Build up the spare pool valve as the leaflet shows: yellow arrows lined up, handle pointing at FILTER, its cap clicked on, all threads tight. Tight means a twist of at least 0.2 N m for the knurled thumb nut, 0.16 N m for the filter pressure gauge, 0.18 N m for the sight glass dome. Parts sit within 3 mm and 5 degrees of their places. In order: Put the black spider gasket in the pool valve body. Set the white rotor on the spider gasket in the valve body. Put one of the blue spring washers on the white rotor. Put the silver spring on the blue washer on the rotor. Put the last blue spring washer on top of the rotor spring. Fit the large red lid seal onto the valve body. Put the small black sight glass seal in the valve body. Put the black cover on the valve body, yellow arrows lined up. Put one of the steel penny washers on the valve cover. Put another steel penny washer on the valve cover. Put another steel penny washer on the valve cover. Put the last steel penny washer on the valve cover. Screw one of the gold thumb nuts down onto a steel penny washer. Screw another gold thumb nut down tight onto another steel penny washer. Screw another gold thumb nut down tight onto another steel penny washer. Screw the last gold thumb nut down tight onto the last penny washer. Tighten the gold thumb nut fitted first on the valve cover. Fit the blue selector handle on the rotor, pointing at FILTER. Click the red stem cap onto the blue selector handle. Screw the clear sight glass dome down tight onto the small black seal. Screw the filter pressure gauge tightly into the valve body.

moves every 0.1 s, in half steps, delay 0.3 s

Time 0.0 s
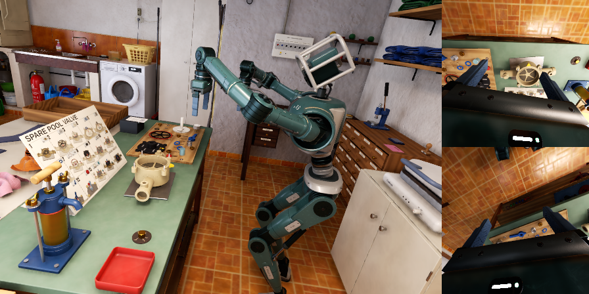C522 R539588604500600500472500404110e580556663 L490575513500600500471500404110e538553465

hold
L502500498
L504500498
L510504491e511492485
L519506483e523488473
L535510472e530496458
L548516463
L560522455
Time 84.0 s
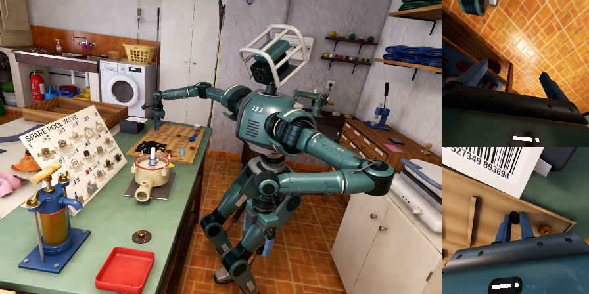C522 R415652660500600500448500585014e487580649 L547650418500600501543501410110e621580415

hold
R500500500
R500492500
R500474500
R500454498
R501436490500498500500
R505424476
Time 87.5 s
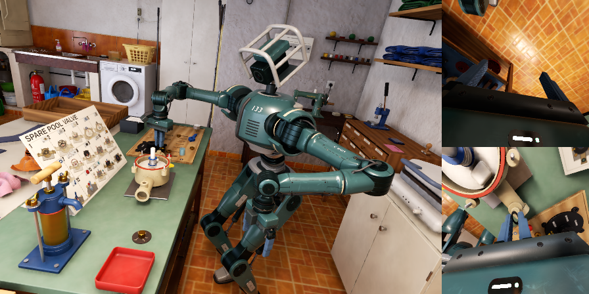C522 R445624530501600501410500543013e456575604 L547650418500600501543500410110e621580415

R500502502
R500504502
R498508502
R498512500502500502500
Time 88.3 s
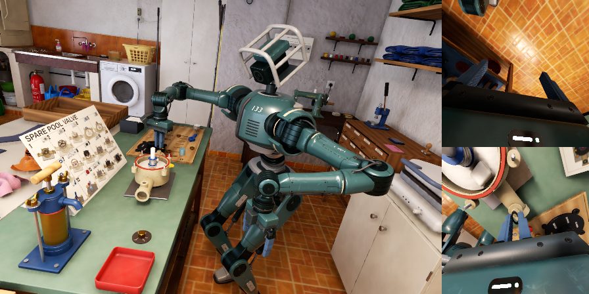C522 R445626530500600500409500542013e456576604 L547650418500600501543500410110e621580415

R500514500
R500508500
hold
hold
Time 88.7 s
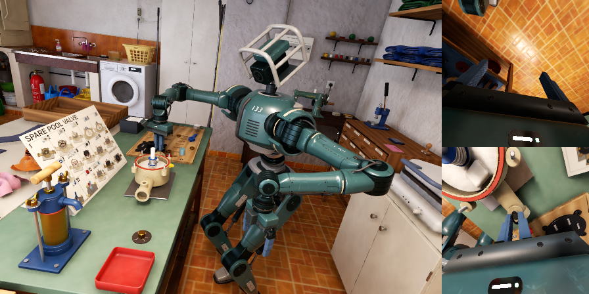C522 R445629530500600501409499543013e456577604 L547650418500600501543500410110e621580415

hold
R500500500500502500521
hold
hold
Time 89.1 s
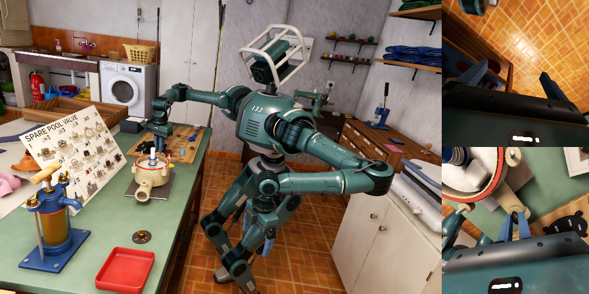C522 R445630530500600501409499542013e456578604 L547650418500600501543501410110e621580415

hold
hold
hold
R500498500
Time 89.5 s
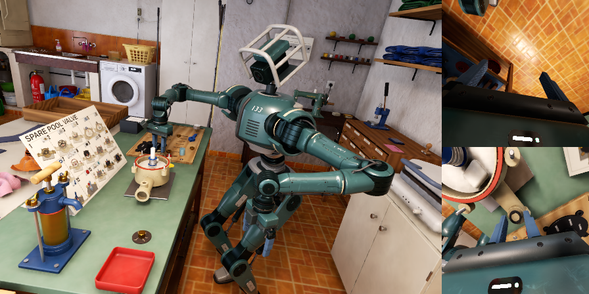C522 R445630530500600501410499543034e456578604 L547650418500600501543500410110e621580415

R500496502
R500492502
R500492502
R500492500498500498500
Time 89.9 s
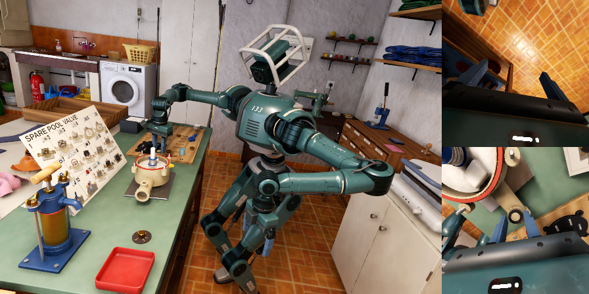C522 R445630530500600501410499543034e456578604 L547650418500600501543500410110e621580415

R500496500
R500498500500500500500
hold
R500500500500500500491
